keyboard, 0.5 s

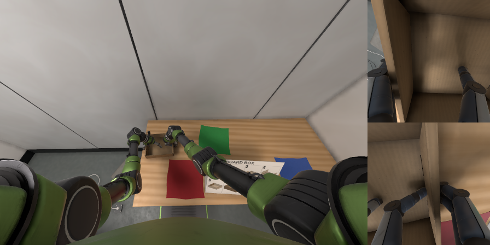R -90 953 421, 19 98 2, 98 -19 8, 3, tips 0 -10 141, 12 10 146, -12 10 146. L -257 950 402, 2 100 0, 100 -2 8, 124, tips 0 70 147, 12 -70 148, -12 -71 149. Base. Camera 970, 0 83 56, 100 0 0

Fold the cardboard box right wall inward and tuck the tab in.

R> d1 r2 s1 k1 j7 x3 L> d6 r50 s15 z2 thumb 0 7 -2 index 0 -4 -2 middle 0 -4 -2
